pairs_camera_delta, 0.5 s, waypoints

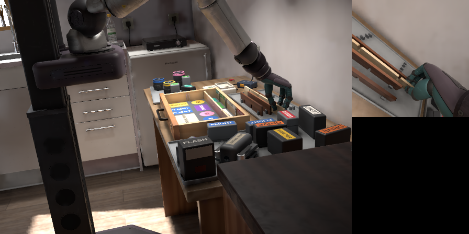R 354 -36 1269, 11 94 31, 96 -18 19, 0, tips 16 39 124, 23 54 125, 4 54 125, -13 52 122, -27 52 110. Base. Camera 1195, -10 -95 -31

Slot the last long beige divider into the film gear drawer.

position x=-5 y=-42 z=-14 rotation rx=+1.4 ry=-0.3 rz=+0.2 grip=-1 thumb thumb_x=+3 thumb_y=+29 thumb_z=-14 index index_x=-3 index_y=-15 index_z=-7 middle middle_x=+1 middle_y=-7 middle_z=-4 ring ring_x=+1 ring_y=-5 ring_z=-2 little little_x=+0 little_y=+0 little_z=+0 | base forward=+0 left=+0 turn_left=+0.0
